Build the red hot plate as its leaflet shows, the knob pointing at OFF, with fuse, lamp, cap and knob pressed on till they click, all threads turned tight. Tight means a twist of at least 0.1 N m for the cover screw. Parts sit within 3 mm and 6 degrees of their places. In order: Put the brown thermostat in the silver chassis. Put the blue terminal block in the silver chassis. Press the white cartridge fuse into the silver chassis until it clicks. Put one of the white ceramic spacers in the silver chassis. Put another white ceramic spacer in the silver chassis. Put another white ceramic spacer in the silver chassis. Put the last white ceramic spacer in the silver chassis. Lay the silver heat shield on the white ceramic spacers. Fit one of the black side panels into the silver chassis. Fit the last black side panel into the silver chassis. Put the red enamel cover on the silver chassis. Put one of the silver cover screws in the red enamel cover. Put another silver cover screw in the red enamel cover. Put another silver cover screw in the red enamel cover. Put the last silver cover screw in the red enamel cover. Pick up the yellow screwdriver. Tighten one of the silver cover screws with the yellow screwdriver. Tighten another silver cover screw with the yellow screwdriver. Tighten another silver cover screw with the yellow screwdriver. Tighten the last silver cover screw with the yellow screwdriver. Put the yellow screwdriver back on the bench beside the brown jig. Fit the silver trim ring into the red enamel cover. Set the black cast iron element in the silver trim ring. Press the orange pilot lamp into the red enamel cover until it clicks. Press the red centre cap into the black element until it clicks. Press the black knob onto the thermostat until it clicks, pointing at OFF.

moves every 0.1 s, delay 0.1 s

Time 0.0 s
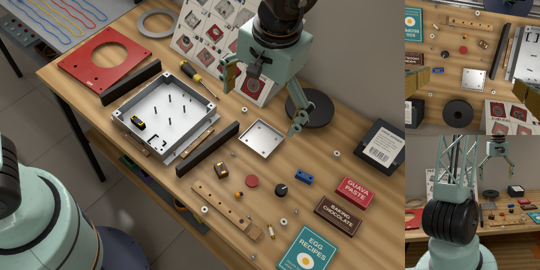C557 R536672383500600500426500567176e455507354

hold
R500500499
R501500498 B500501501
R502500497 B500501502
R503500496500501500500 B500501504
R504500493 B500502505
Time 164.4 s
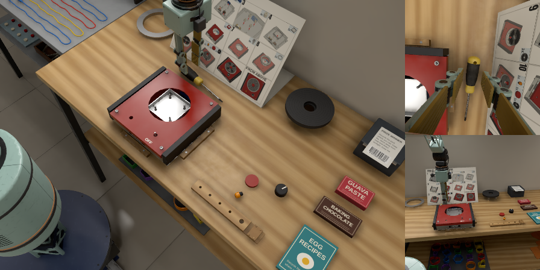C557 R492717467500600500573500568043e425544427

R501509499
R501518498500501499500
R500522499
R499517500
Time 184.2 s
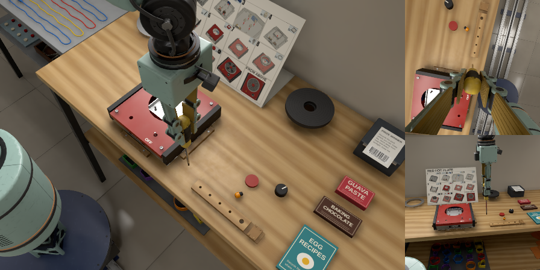C557 R489671372502600498443500418030e390518375

R462501531502468503500
R476510520502480503500
R490515508502492502500
R500512502502498502500
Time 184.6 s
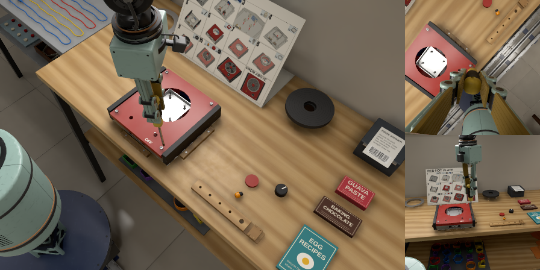C557 R473672385502600498485499401030e379515379

R500504500
hold
hold
R499501500
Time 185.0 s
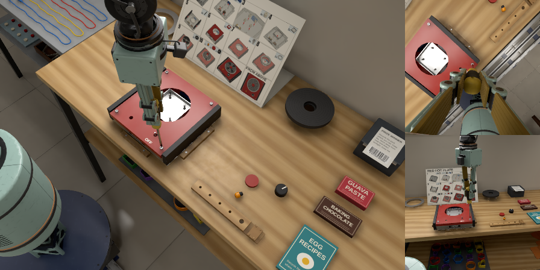C557 R473675386500600500487500401030e381516379

R498503501
R499503501
R500502501
R500502500
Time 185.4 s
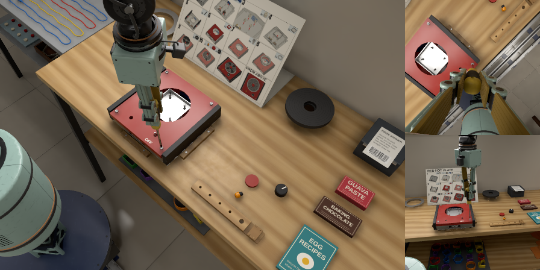C557 R472676386500600500487500401030e381516379

R500503500
R500504500500504500500
R500503500500510500500
R500502500500522500500
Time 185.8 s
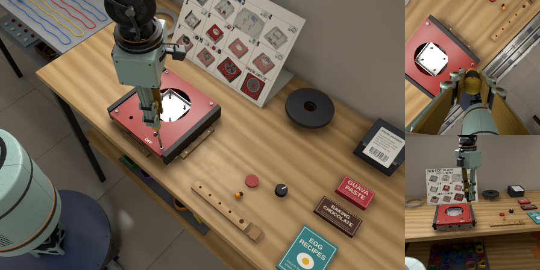C557 R472677386500600500485500401030e382516380

R500502500500534500500
R500502501499539500500
R500501501499540500500
R501501500500540500500
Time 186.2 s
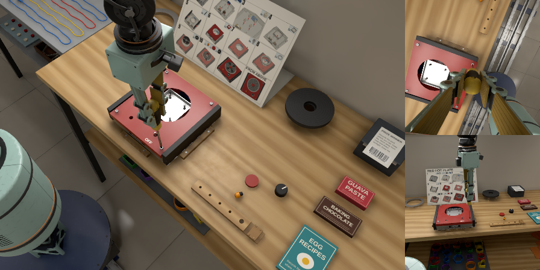C557 R472677386500600500443500418030e382516380

R501501499500540501500
R501501500500541501500
R500501501499540500500
R500501500499539500500
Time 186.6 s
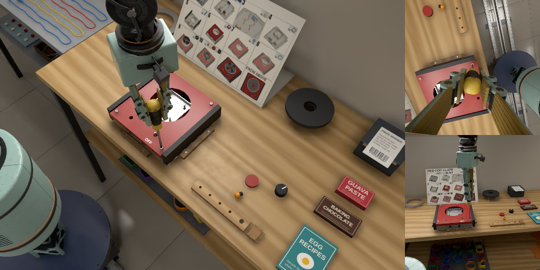C557 R473677386500600500406500467030e383516380

R500501500500540500500
R501501499500540501500
R500501499500539500500
R500501500500540501500
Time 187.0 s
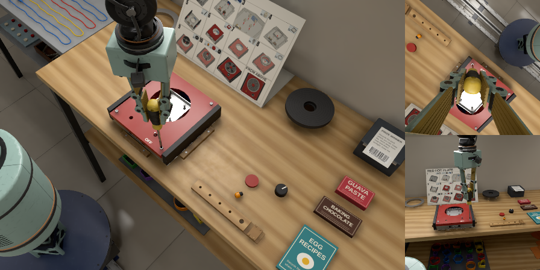C557 R473677386500600500404500527030e383516380

R500501500500540501500
R501501500500539501500
R500501499500539501500
R500501499500540500500
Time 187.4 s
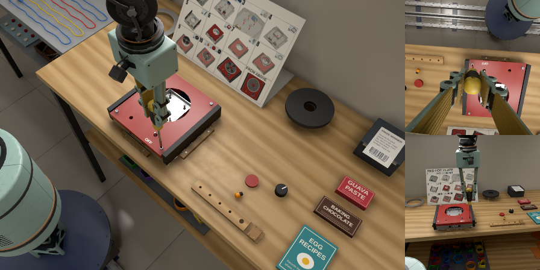C557 R473677386500600500437500577030e383516380

R500501500500540500500
R500501500500539501500
R500501499500539501500
R499501499500540500500
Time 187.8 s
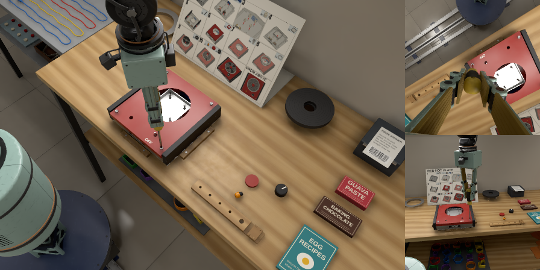C557 R473677386501600500486500599030e383516380

R499501499500540500500
R500501500500539501500
R500501500500539501500
R499501500500539500500
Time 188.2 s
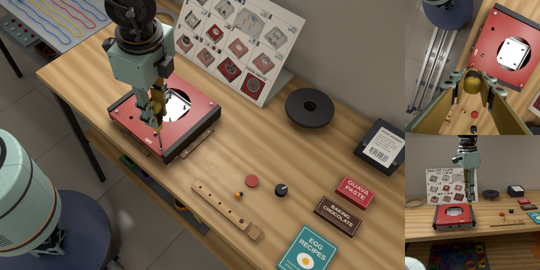C557 R473677386501600500545500589030e383516379

R499501499500540500500
R500501499501540501500
R500501500500540501500
R499501500500540500500
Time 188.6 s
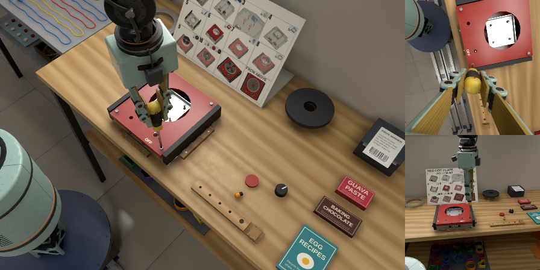C557 R473677385500600500592499540030e383516379

R499501500500539500500
R500501500501539500500
R500501500500540501500
R499501500500540501500
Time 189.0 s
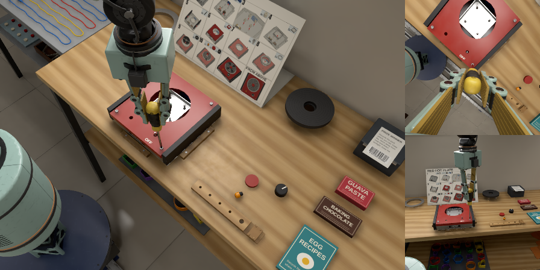C557 R472677385501600500599499488030e382516379

R499501500500539500500
R499501501500540500500
R500501501500540501500
R500501500500539501500
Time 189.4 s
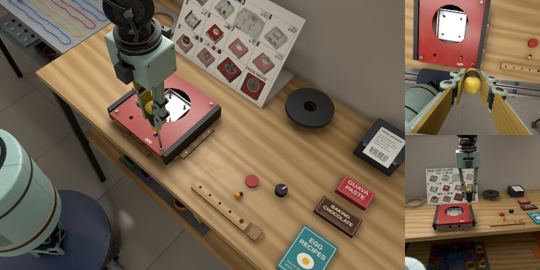C557 R472678386501600500568499427030e382516379

R500501500500535500500
R500501500500520500500
hold
hold
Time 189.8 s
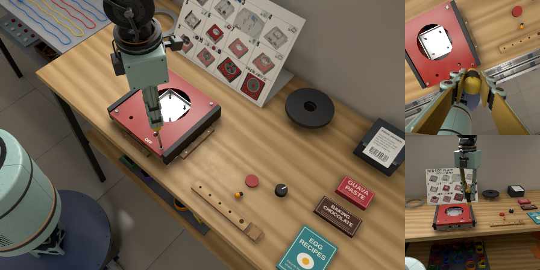C557 R472678386501600500527500404030e382516379

hold
R500498500
R500496500500496500500
R500496500500483500500
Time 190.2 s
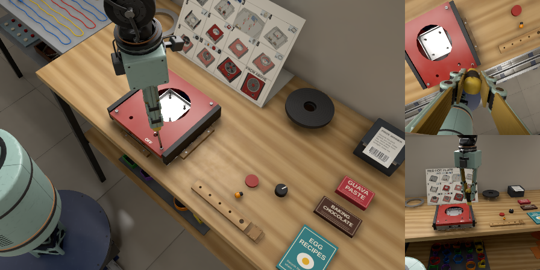C557 R472677386500600500526500404030e382516379

R500498500500468500500
R500499500500462500500
R500500499500461500500
R501500499500461500500
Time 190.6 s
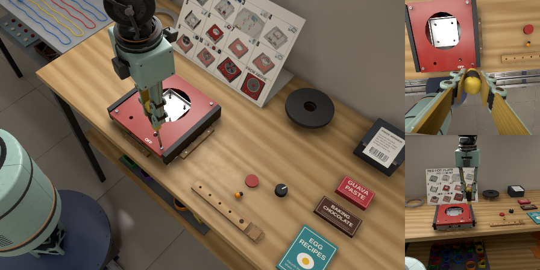C557 R472676386500600500557500418030e382516379

R501500500500461500500
R500499500500461500500
R500500500500461500500
R501500500500461500500
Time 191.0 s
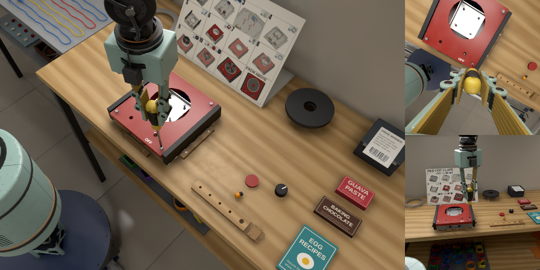C557 R472676386500600500596500472030e382516379

R501500500500461500500
R500499500500461500500
R500500500500461500500
R500500500500461500500
